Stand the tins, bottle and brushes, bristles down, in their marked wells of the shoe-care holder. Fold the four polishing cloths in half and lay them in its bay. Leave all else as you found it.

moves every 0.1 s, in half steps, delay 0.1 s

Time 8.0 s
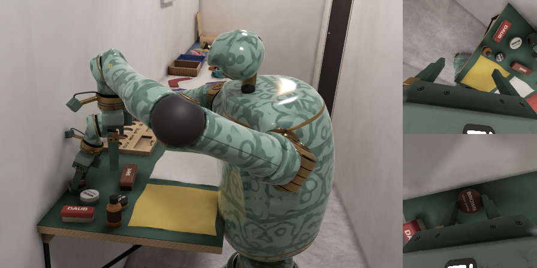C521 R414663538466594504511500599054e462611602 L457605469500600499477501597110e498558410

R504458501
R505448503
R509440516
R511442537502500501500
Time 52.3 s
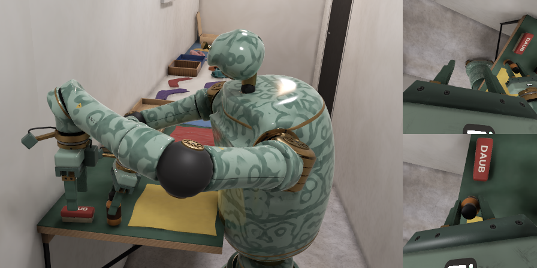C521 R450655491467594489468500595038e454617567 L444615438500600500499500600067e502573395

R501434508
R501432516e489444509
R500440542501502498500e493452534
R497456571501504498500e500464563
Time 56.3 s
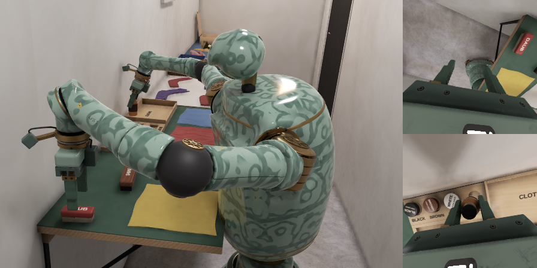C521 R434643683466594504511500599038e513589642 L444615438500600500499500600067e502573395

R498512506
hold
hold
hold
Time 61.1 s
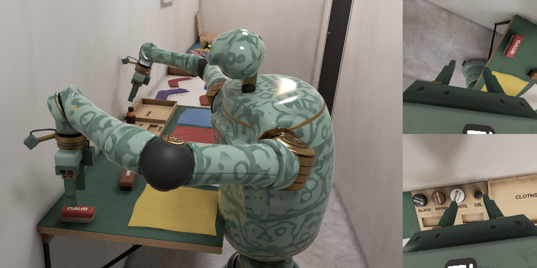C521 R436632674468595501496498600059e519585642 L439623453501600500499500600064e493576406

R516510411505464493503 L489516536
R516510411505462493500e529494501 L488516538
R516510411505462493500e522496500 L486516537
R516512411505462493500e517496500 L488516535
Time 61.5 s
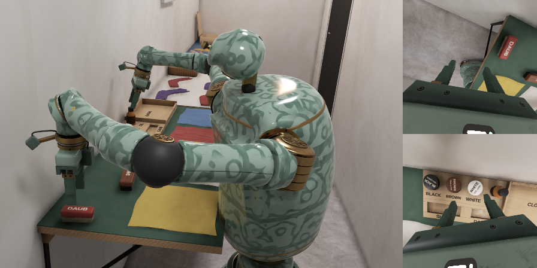C521 R439634656473596497470494595062e525583643 L436627461501600500499500600064e489578412

R515510408505462493500e510494500 L489516536
R515510408505464493500e504498501 L489516536
R516510411505464493500 L486516537
R516510411505462493500 L486518537
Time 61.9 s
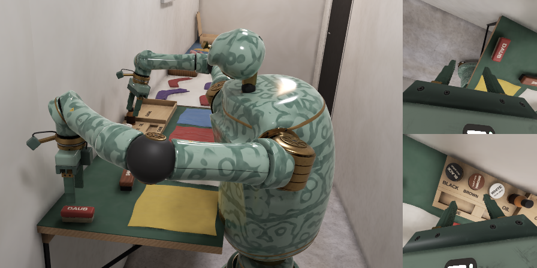C521 R443636637478597495445492583062e527582643 L433630469501600500499500600064e485580419

R515512413505462493503 L488518535499500502497
R516510411505462493500 L488516535
R517510412505464493500 L489516536
R516510414505464493500e471516499 L489516536
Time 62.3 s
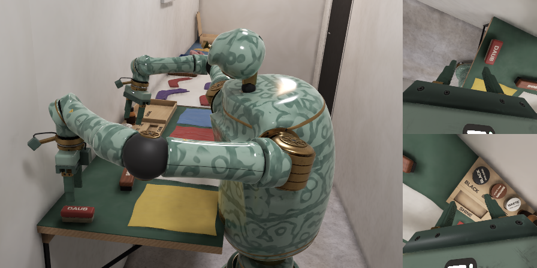C521 R446638619484599494424492565065e524582642 L430634477501600500499500600061e482583426

R516510414505464493500 L488516535
R515508413505464493500 L488518535
R515508413505464493500 L489518536
R516508414505464493500 L490520535
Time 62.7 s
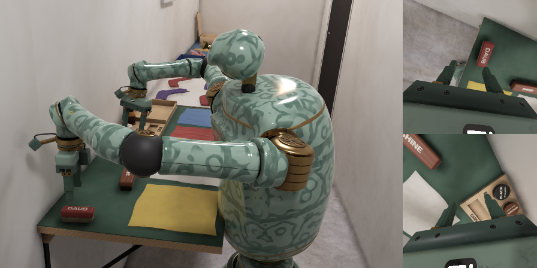C521 R449640600490599495410494543065e515586642 L428638484501600500498500600061e480585434

R516510414505464493503 L492522533500502503500
R516510414505464493500 L493524527
R515508415505464493500 L496522519
R513510414505462493500 L497522518
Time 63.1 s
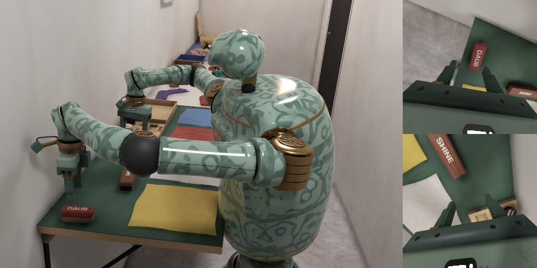C521 R452642582497600497401497517068e501594638 L426643490500600500499500600061e479589440

R511512418506464495500 L500524514
R509518424503474495500e430534461 L501526513
R505524430501486498500 L502526511
R500530437 L502524511
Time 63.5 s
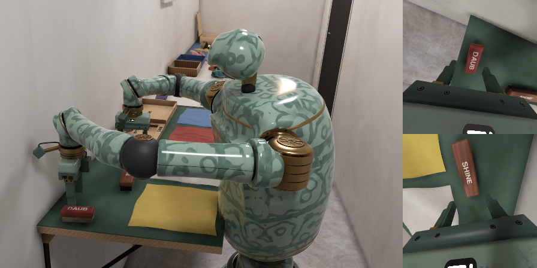C521 R454646566500600499400500497068e486602630 L426649493500600500499500600061e479592443

R498532447 L503522509
R497526459 L503516507
R498516472 L502512504
R500508486
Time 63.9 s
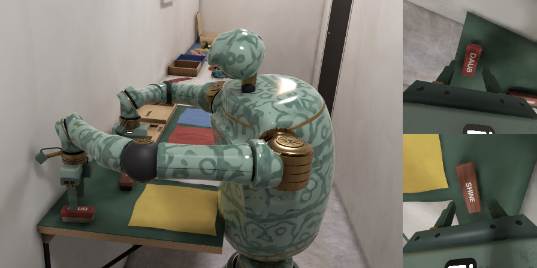C521 R453652557500600500400500497068e479607623 L426653495500600500499500600061e479594444

hold
hold
hold
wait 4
R500506500 L500506500
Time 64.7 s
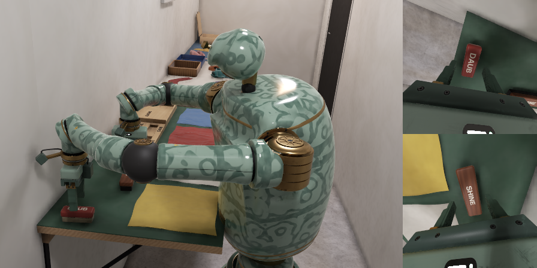C521 R453653556500600499400500497068e479607623 L426653495500600500499500600061e479594444

R500516500 L500514500
R497524500501500498500 L501522498
R497530500 L503526500
R500532500 L502530501
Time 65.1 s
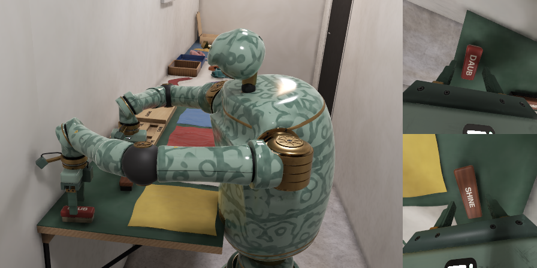C521 R452658556501600500400501497068e479610623 L426658495500600500499500600061e479597445

R500530500 L502528501500498500500
R500524500 L502522501
R500516500 L501516498
L501508498
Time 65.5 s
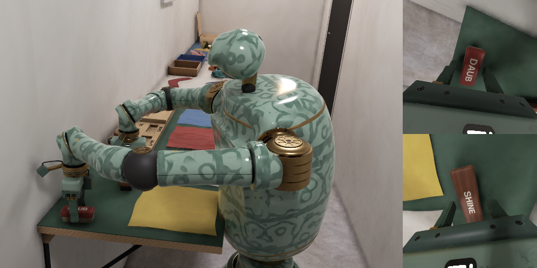C521 R452663557501600500400501497068e480612623 L426663495500600500498500600061e479600445

hold
R503500500
hold
R502500501500500500495 L500500500500500500495
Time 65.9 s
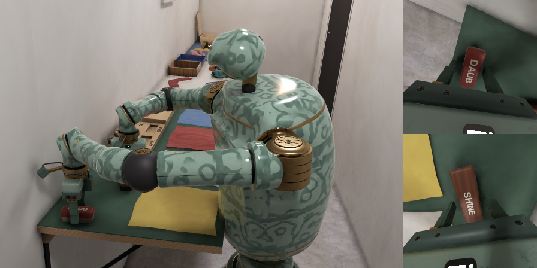C521 R452663556501600500400501497068e480613623 L426663495500600500498500600061e479600445

hold
R500498500500500500495 L502498501500500500495
hold
R501498498500500500495 L500498500500500500495
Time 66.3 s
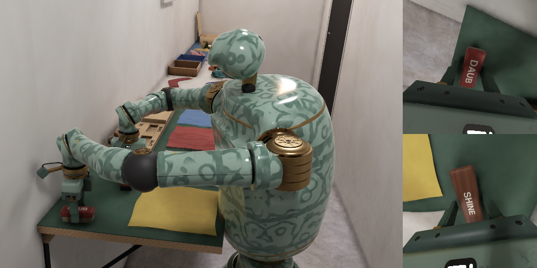C521 R452663557501600500400501497058e480613623 L426663495500600500498500600051e479600445

hold
R502500501500500500495 L503500500500500500495
hold
R500498500502500501495 L500498500500500500495
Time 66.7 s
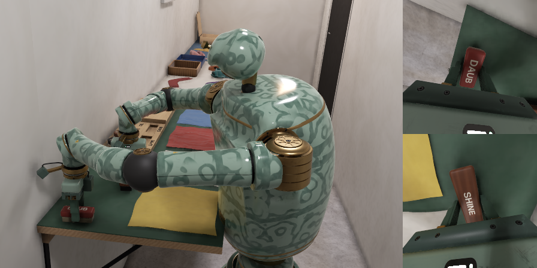C521 R452663557501600500400501497048e480613623 L426663495500600500498500600041e479600445

L500498500
R501498498500500500495 L500498500500500500495
hold
hold
hold
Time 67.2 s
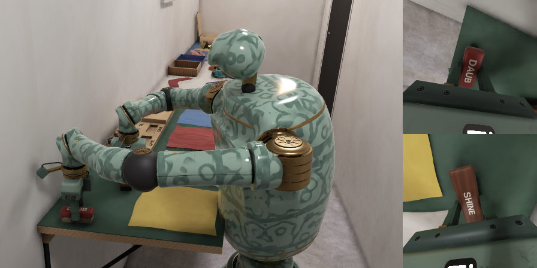C521 R452663556501600500400501497043e480613623 L426663495500600500498500600035e479600446

R502490501 L503486500500500500505
R502478501 L503472500
R502466501 L500456500
R502456501 L501446498
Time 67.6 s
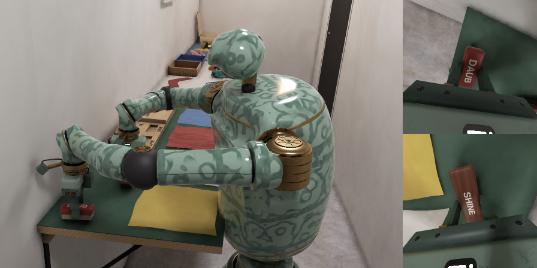C521 R452659557500600500400500497043e479611623 L426658495500600500498500600035e479598445

R500448503 L503436492
R501446508 L504434483500502500500
R503452527500502500500 L504448473500516500500
R503460548500504500500 L506466467500528500500
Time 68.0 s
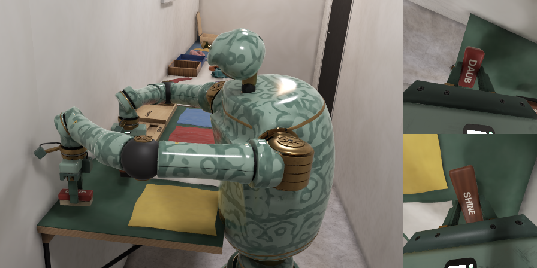C521 R452649559500600500400500498043e480605625 L427646491500600500503500600035e479591441

R503476566500504500500 L506480460500534500500
R502492577500504500500 L506486453500536500500
R503500580500504500500 L508490450498536499500
R502500582502504501500 L508492447498536499500
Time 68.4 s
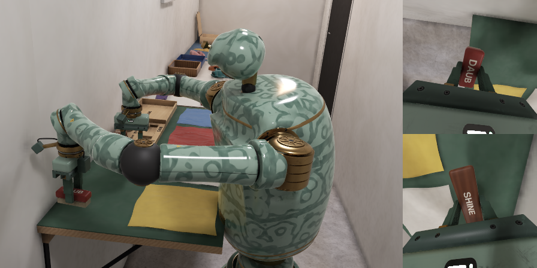C521 R453646575500600499400500501043e493599634 L428642482500600500529500596035e480590431

R503500580502504501500 L508492447500534500500
R502500582500506500500 L508492447500536500500
R502500582500506500500 L508490447500536500500
R503500583502504501500 L508490447500536500500
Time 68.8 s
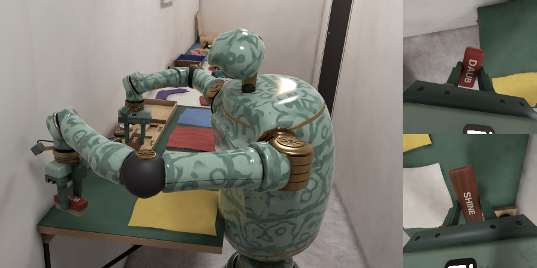C521 R453646592500600499400500504043e507591640 L429641471499600500553500585035e483592422

R504500581502504501500 L508490447500534500500
R503500580500506500500 L507492449498534499500
R503500580500506500500 L507492449498536499500
R503500583 L508490447500536500500
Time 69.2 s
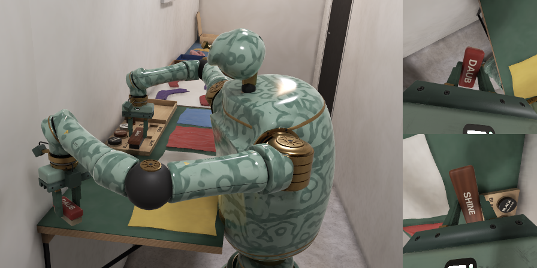C521 R453647609500600499400500508043e517584642 L430639459500600500573500568035e486593413

R503502580502504501500 L508490447500534500500
R504506578502506501500 L508490447500536500500
R502512567e520502502 L507492449500536500500
R504520554e513506502 L507492449500534500500
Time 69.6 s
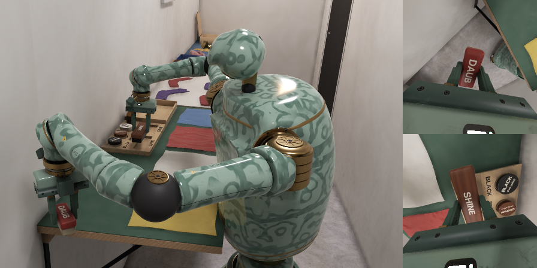C521 R454648625500600500401500511043e523582642 L432637448499600500589500546035e491595406

R504524539 L507492451498532499500
R504524529 L506492456498530499500
R502520521 L504492466500524500500
R503514517 L504494476500516500500
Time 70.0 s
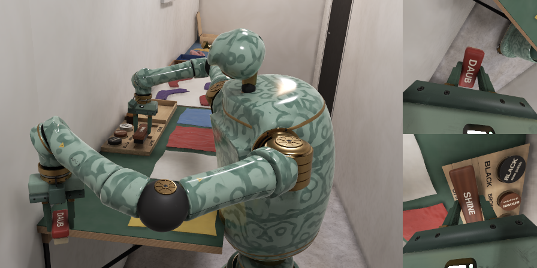C521 R454654632500600500401500511043e524582643 L433636439500600500596500526035e494596401

R501506508 L504498488500508500500
hold
hold
hold
hold
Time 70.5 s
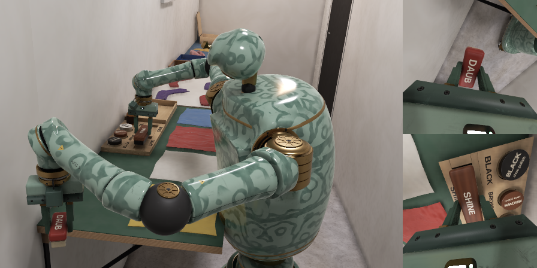C521 R454655633500600500401500511043e524583643 L433636437500600500597500523035e494596401

hold
R503502500
R503506500
R503508500
R501510498
R501510498
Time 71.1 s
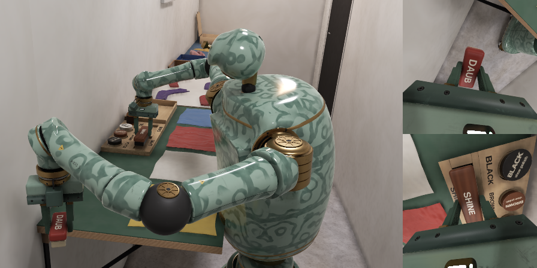C521 R455656633500600500401500511043e524583643 L433636437500600500597500523035e494596401

R501510498
R503510500
R502510501
R500510500
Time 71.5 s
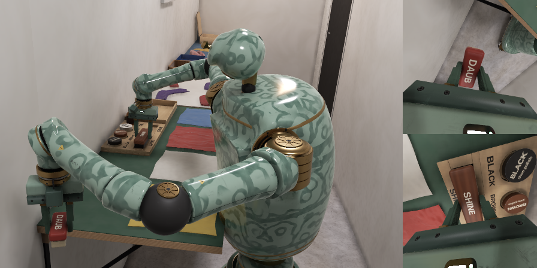C521 R455659633500600500401500511043e523583643 L433636437500600500597500523035e494596401

R500510500
R501510498
R501508498
R501508498
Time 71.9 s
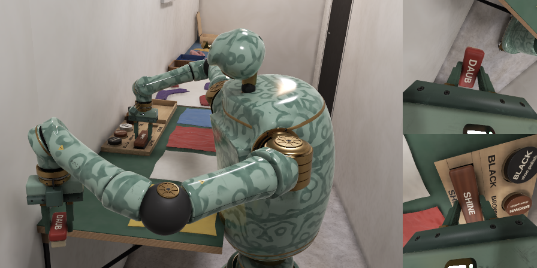C521 R455661633500600500401500511044e523583643 L433636437500600500597500523035e494596401

R500498500
hold
hold
R503498500
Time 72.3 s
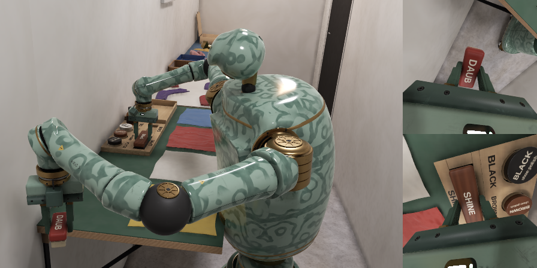C521 R454661633500600500401500511043e523583643 L433636438500600500597500523035e494596401

hold
hold
R500498500500500500520
hold
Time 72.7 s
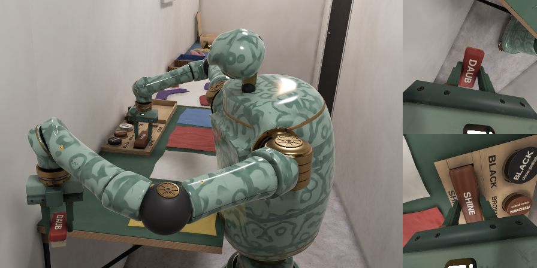C521 R455661633500600500401500511046e523583643 L433636437500600500597500523035e494596401

hold
hold
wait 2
R503488500
R503472500
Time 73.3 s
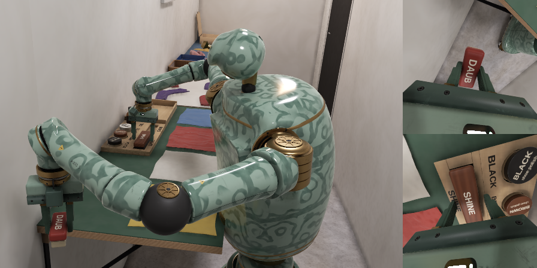C521 R455661633500600500401500511063e523583643 L433636437500600500597500523035e494596401

R502454501
R503442500
R504436488
R505436472498498499500
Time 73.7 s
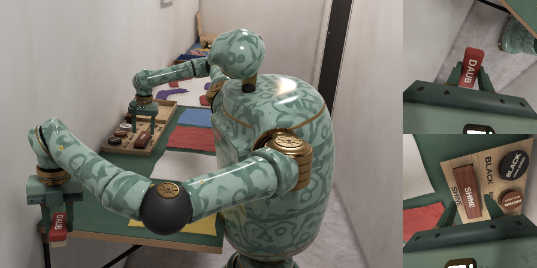C521 R455651633499600500401499511063e525581642 L433636437500600500597500523035e494596401

R508454440498494499500
R511476410500490500497
R513492394500488500500e480512501
R513498390500488500500
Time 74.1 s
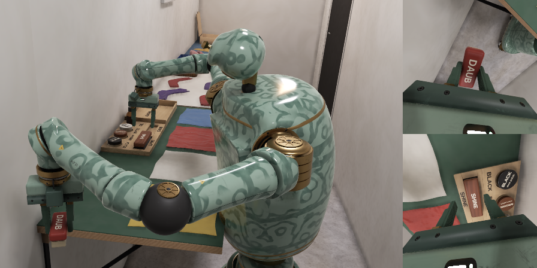C521 R456642618500600500400499506060e524580642 L433636437500600500597500523035e494596401

R512500392498490499500
R513500390498490499500
R513500390498488499500
R512500392498488499497
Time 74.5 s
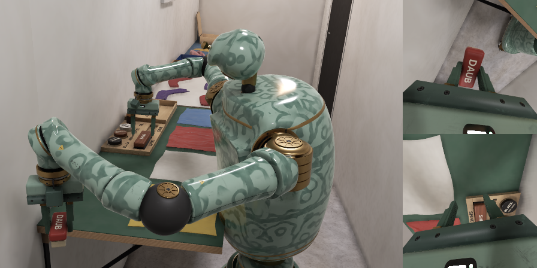C521 R459642595500600500400500498060e512586641 L433636437500600500597500523035e494596401

R513502390498490499500
R513500390499490502500
R512500392499490502500e396562447
R512500392498490499500
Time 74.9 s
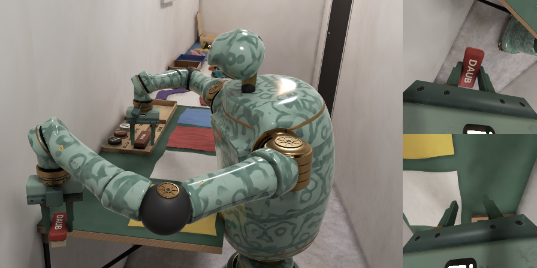C521 R462643572499600500401499489057e492600634 L433636437500600500597500523035e494596401

R512498392498488499500
R514500393500488500497
R513500402500490500500
R511498410498492499500
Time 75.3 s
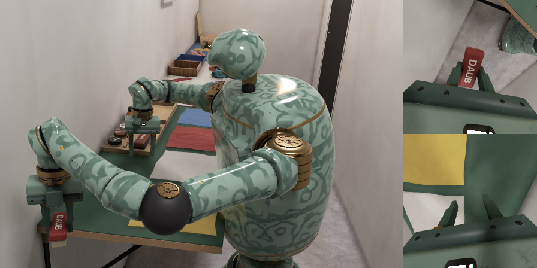C521 R464643549500600500402500481054e471606616 L433636437500600500597500523035e494596401

R509498431498494499500
R506500453498496499500
R506500475
R503498492
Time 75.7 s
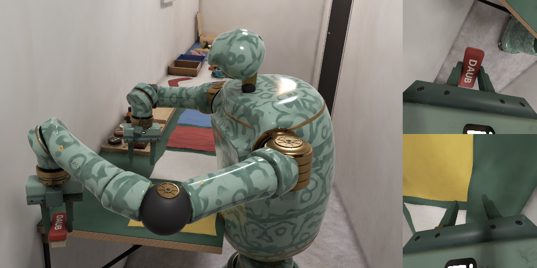C521 R465643536500600500403500477054e463606605 L433636437500600500597500523035e494596401

hold
hold
hold
B498496497
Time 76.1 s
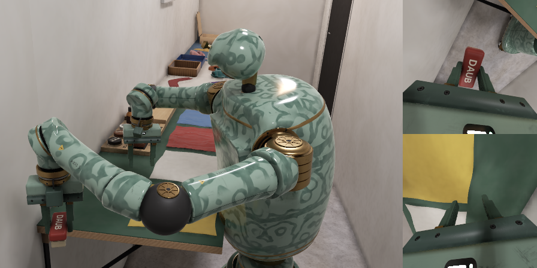C521 R466643536500600500403500477054e463606605 L433636437500600500597500523035e494596401

B495489492
B491482486
B487475480
B483468475
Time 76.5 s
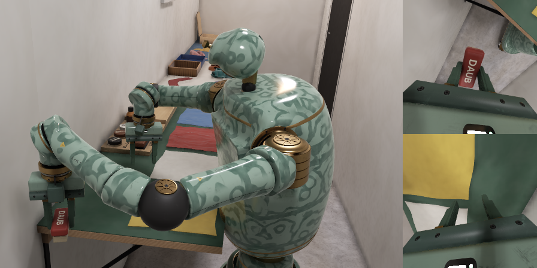C521 R468643544500600500402500480054e469606617 L432636447500600501598500520035e492596411

B481462472
B478458468
B476455466
B475453463
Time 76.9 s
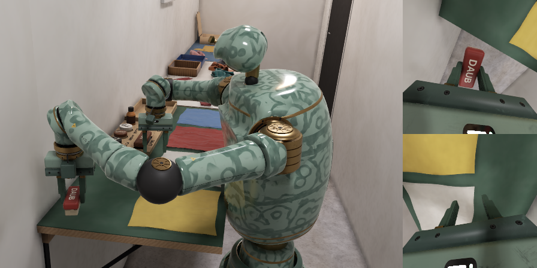C521 R475643571501600500401500489054e484606645 L432636477500600500599500511035e488596438

B475451462
B475452463
B475454465
B476456466
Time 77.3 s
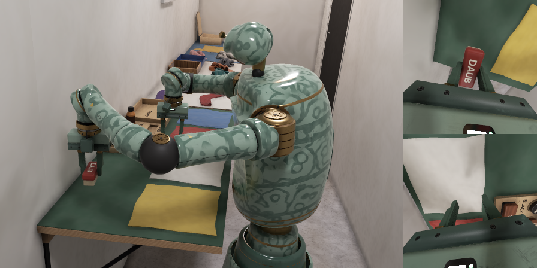C521 R489643604500600499400500500054e505606675 L435636515500600500600500500035e487596469

B479460469
B483465473
B485471478
B489478483
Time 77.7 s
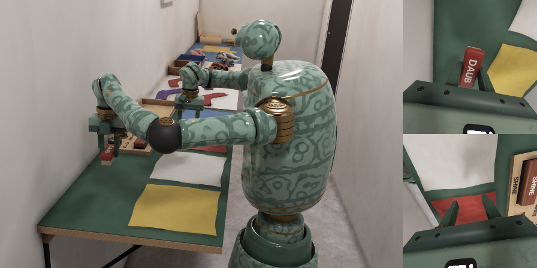C521 R502643628500600499400500508054e523606696 L441636545500600500600500492035e488596492

R501498496502500501500 B492484488
B496492494
B499496499
B500493500
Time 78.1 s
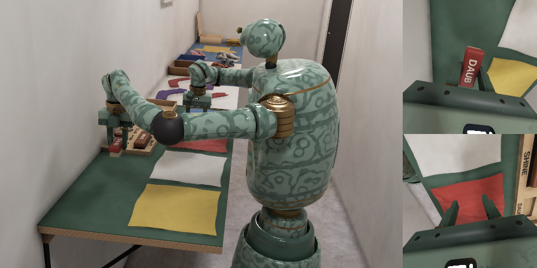C521 R507643636500600500401500511054e528606702 L443636555500600500599500489035e488596499

B500485500
B500477500
B500470500
B499464500
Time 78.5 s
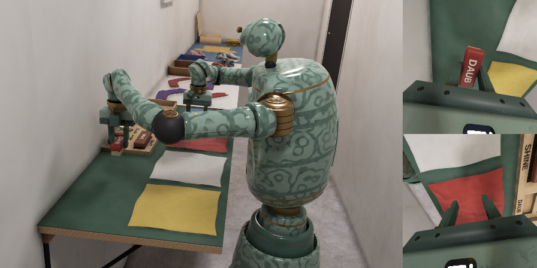C521 R508643643500600500401500511054e529606711 L444636561500600500599500489035e489596508

B499458500
B499452500
B499447500
B499444500
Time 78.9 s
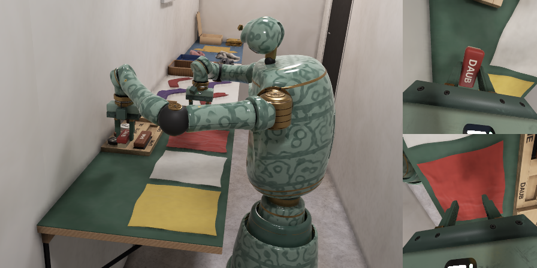C521 R510643661500600500401500511054e532606731 L446636580500600500599500489035e492596527

B499440500
B499438500
B498435500
B498435499
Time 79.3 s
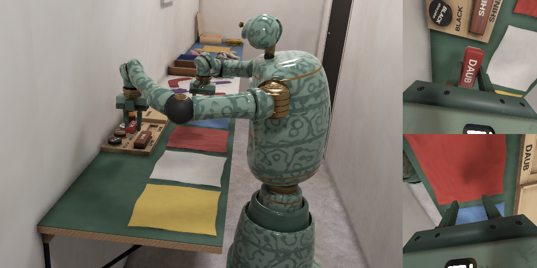C521 R513643687500600500401500511054e535606757 L450636605500600500599500489035e495596554

B499436499
B499436500
B499437500
B498439500
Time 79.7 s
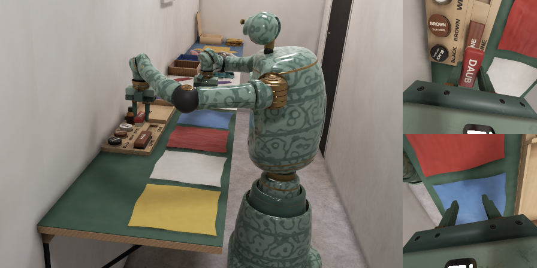C521 R517643714500600500401500511054e539606784 L453636633500600500599500489035e499596581

B499443500
B499447500
B499453500
B499457500
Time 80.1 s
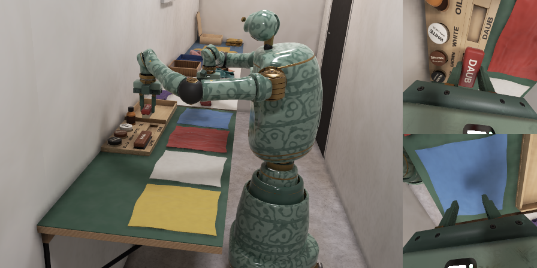C521 R520643738500600500401500512054e542606806 L456636657500600500599500488035e502596603

B499463500
B499471499
B500477499
B500484500
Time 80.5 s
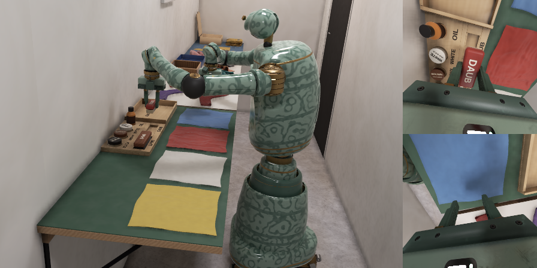C521 R522643752500600500401500512054e544606820 L458636671500600500599500488035e504596617

B500491500
hold
hold
hold
